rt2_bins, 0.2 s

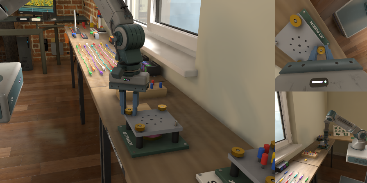R 509 -138 76, 0 -1 -100, -87 50 0, 25. Base. Camera 328 -883 428, 25 90 -35, 97 -26 2

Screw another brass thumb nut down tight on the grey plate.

0 128 128 128 128 129 46 255 128 128 128
